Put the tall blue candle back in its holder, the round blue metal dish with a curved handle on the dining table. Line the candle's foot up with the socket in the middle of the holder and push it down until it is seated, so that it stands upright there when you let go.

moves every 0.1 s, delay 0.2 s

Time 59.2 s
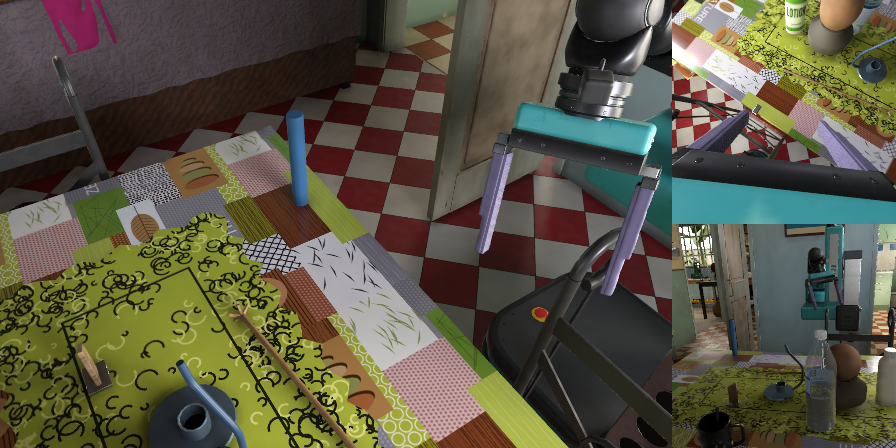C543 R556615352485590459417511555128e586561393

hold
R497500504
R493500510500502501496
R485500518499503502500
R476499525499505503494
R469499532499505503500
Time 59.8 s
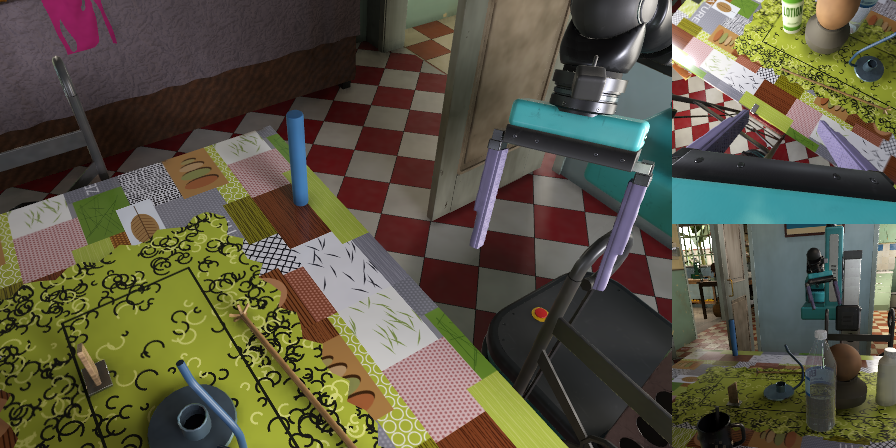C543 R553615355482590459419510557124e585561396

R465499537499506503500
R464500541498507504500
R465500543498507504496
R467501545499507504500
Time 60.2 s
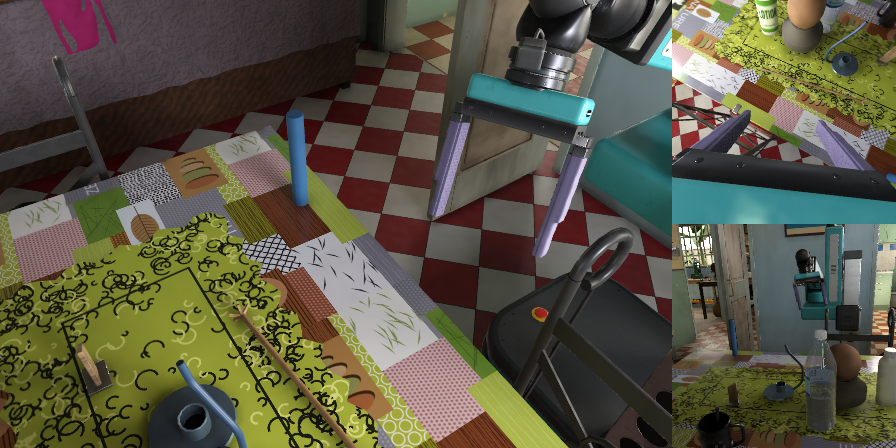C543 R538614373474587459424508565118e578562409

R467502547499507504497
R469503548499506504500
R470504550499506504500
R472505551499507504500
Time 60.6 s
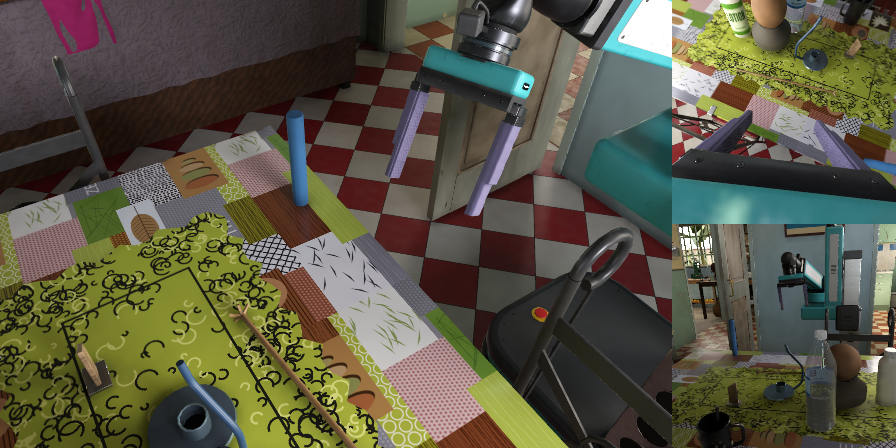C543 R526615390467585459429506570115e572564424

R474506552499507504496
R477506552499507505500
R478507553499507505500
R481509553499507504500
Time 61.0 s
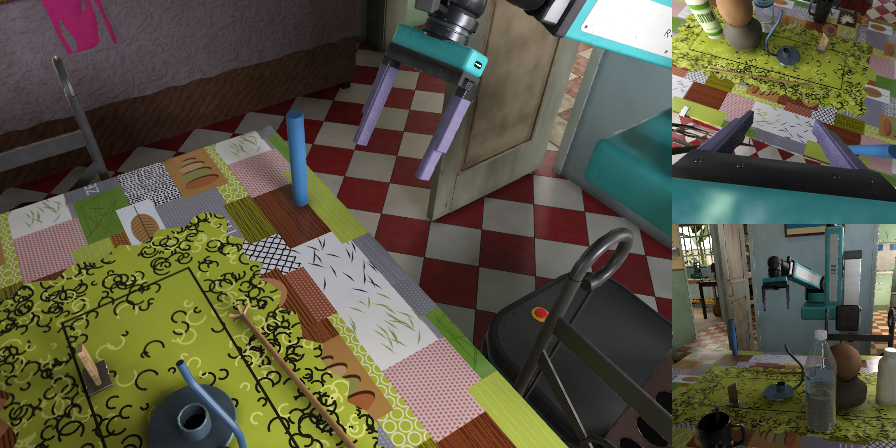C543 R515617412458582461436504576111e568568441

R482510553499507504496
R484512551499507504500
R485514550499507504500
R486516548499507504500
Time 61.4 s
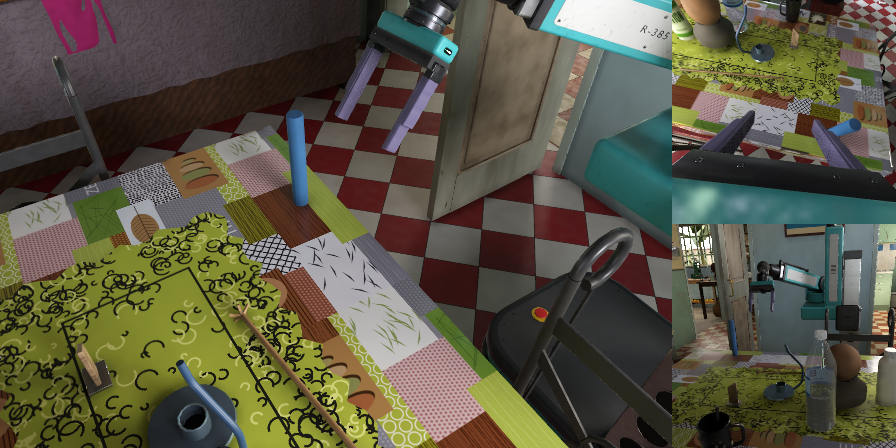C543 R507623436449578464444502583107e567573457

R487519545499507503495
R488522539499507503500
R488526535499507504500
R488529527499507504500
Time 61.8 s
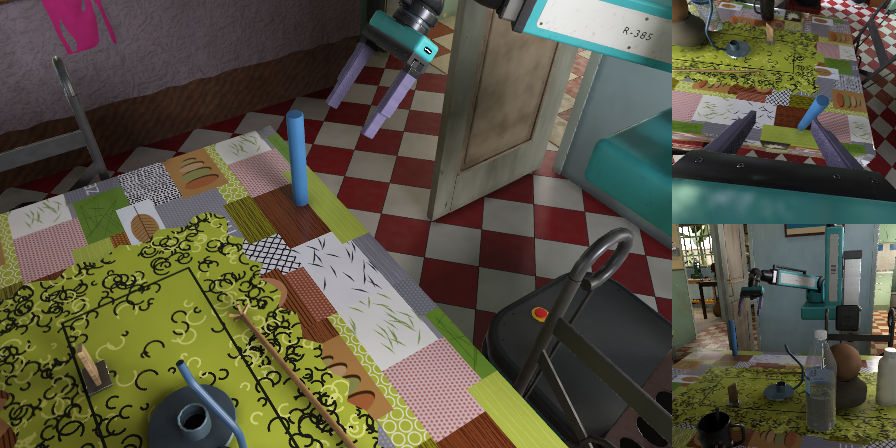C543 R503630452443575467451501587102e567582470

R487531519499507504496
R488531509500506503500
R489529501500504502500
R490522496500502501500
